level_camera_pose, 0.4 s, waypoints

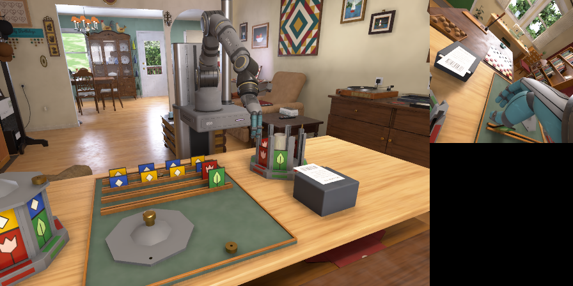R 115 213 728, 0 100 -1, 5 -1 -100, 18, tips 12 24 104, 18 55 105, 4 55 105. Base. Camera 381, -1 32 95, 100 2 0
R529553432500600499505499400018t500500500i500500500m500500500 B500500500

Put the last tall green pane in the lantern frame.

R500568419500600500537500407018
